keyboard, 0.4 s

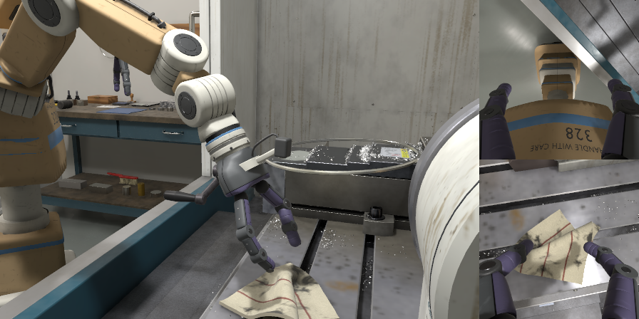R 59 260 539, 46 85 -27, -51 0 -86, 68, tips 0 -43 146, 0 41 147. L -329 90 1187, 0 100 0, 45 0 -90, 126, tips 0 75 146, 0 -74 147. Camera 346, 0 24 97, 100 -1 0

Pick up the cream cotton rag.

R> d4 f43 s1
